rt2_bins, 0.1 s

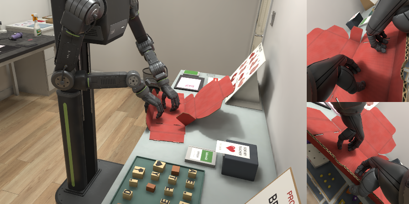R 317 -49 820, 1 -1 -100, 98 22 1, 34, tips 12 14 104, 18 60 105, 4 61 105, -10 58 102, -23 60 92. L 368 50 814, 0 -1 -100, -90 43 -1, 28, tips 13 -20 103, 17 -59 104, 4 -63 104, -11 -66 102, -24 -68 92. Base. Camera 589 -1135 1430, -22 87 -44, 96 27 5

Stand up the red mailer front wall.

0 126 127 136 131 114 126 128 128 128 128 128 128 128 128 128 128 128 128 128 128 129 128 128 128 128 128 128 128 137 128 128 128 128 128 128 128 128 128 128 128 128 128 128 128 128 128 128
